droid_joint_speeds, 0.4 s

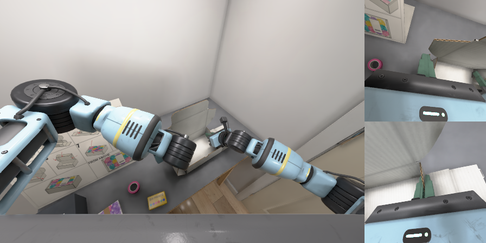R joints 60 41 -62 103 28 -45 34, 568 -144 29, 66 38 -65, 50 -87 0, 2. L joints 112 12 -110 118 56 -103 141, 433 77 128, 55 34 -77, 53 -85 1, 0. Torso joints 452. Base. Head 0 47. Camera 165 0 567, 68 0 -73, 0 -100 0

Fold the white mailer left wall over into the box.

[0.00, 0.00, 0.00, 0.00, 0.00, 0.00, 0.00, 1.00, -0.05, -0.27, 0.06, -0.46, 0.02, 0.07, -0.19, 0.86, -0.001, 0.000, 0.000, 0.000, 0.00, 0.00]
